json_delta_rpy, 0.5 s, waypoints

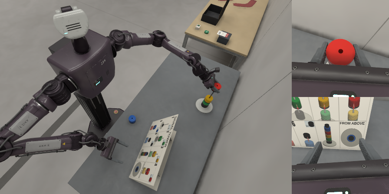R 436 -238 990, 78 24 -58, 29 -96 0, 85. L 737 458 1064, 78 21 -58, 26 -97 0, 55. Base. Camera 635 -356 1937, -27 46 -85, 84 54 3

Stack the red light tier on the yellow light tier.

{"right": {"position": {"x": -0.6, "y": 0.3, "z": 0.2}}, "left": {"position": {"x": 1.3, "y": -0.9, "z": -12.0}, "rotation": {"roll": 0.0, "pitch": 0.2, "yaw": 0.1}, "grip": 0.45}}
